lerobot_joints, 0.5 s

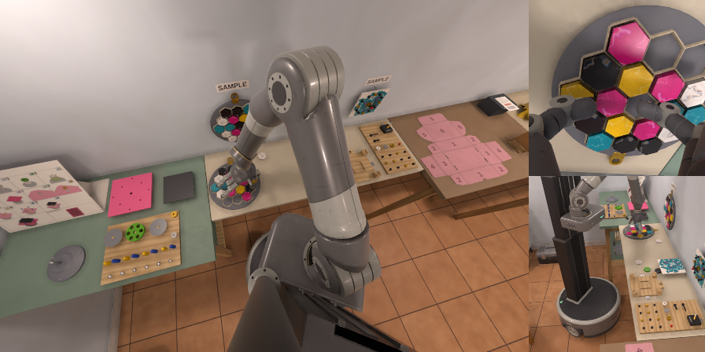R joints -42 42 15 120 -22 19 -70, 308 395 48, -4 10 -99, -70 71 10, 46, tips 0 -36 158, 30 119 162, 0 34 161, -30 120 162. Torso joints 830. Base. Head 19 64. Camera -1 176 877, 41 14 -90, 32 -95 0
{"j1.pos": -41.9, "j2.pos": 42.0, "j3.pos": 14.7, "j4.pos": 120.1, "j5.pos": -21.7, "j6.pos": 18.6, "j7.pos": -70.3, "grip.pos": 30, "thumb_x.pos": 0.0, "thumb_y.pos": -36.0, "thumb_z.pos": 157.9, "index_x.pos": 30.3, "index_y.pos": 118.8, "index_z.pos": 162.1, "middle_x.pos": 0.0, "middle_y.pos": 33.5, "middle_z.pos": 160.7, "ring_x.pos": -30.3, "ring_y.pos": 119.6, "ring_z.pos": 161.6, "t1.pos": 829.8, "forward.pos": 0.0, "left.pos": 0.0, "turn_left.pos": 0.0, "pan.pos": 18.7, "tilt.pos": 64.3}

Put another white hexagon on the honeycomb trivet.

{"j1.pos": -21.4, "j2.pos": 47.0, "j3.pos": 25.7, "j4.pos": 113.6, "j5.pos": -32.2, "j6.pos": 22.7, "j7.pos": -97.5, "grip.pos": 31, "thumb_x.pos": 0.0, "thumb_y.pos": -36.8, "thumb_z.pos": 158.1, "index_x.pos": 30.3, "index_y.pos": 124.8, "index_z.pos": 157.1, "middle_x.pos": 0.0, "middle_y.pos": 34.1, "middle_z.pos": 160.8, "ring_x.pos": -30.3, "ring_y.pos": 123.4, "ring_z.pos": 157.8, "t1.pos": 829.8, "forward.pos": 0.1, "left.pos": 0.0, "turn_left.pos": 0.0, "pan.pos": 18.6, "tilt.pos": 64.2}
